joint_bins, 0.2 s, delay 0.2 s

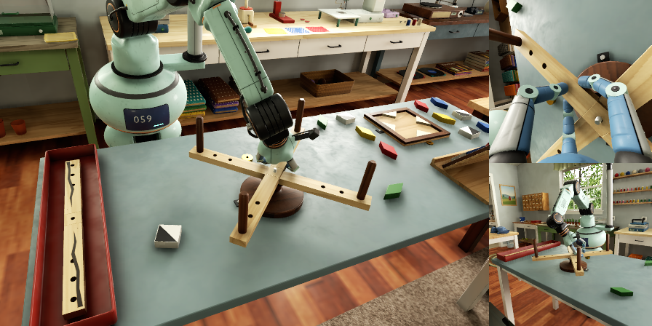R joints -16 54 71 33 71 43, 472 283 866, -43 44 -79, 56 -55 -62, 24, tips 0 -13 142, 23 9 146, -22 8 145. Torso joints 279. Base. Camera 1099 -121 1371, -74 35 -58, 39 92 6

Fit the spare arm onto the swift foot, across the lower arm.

128 128 127 128 128 128 17 128 128 128 128 128 128 128 128 128 128 128 128 128
